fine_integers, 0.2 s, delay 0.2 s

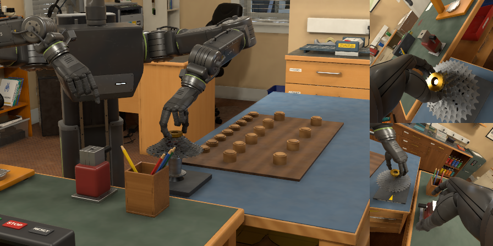R 510 -133 247, -12 27 -96, 92 39 0, 48, tips 12 -2 105, 12 80 105, 5 37 62, -8 34 55, -18 32 50. L 558 83 146, 0 2 -100, -35 94 2, 43, tips 13 -12 105, 21 -67 106, 6 -67 105, -8 -36 47, -18 -35 43. Base. Camera 1916 -416 557, -90 35 -26, 36 93 -1
50981,-13328,24739,-15940,-24007,-2403,4791,1242,-208,10481,1244,8018,10527,528,3668,6206,-793,3353,5529,-1765,3249,4978,55808,8302,14629,-5603,30866,377,4268,1263,-1157,10480,2055,-6694,10583,569,-6677,10546,-812,-3559,4702,-1844,-3519,4265,0,0,0

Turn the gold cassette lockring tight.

50990,-13392,24730,-15945,-24008,-2406,4795,1200,-180,10475,1239,7958,10524,529,3669,6215,-794,3354,5539,-1743,3253,4916,55589,8148,14746,-18737,25201,-83,4917,1270,-801,10476,1993,-7010,10585,564,-6980,10542,-806,-3407,5095,-1753,-3267,4902,-5,-1,1
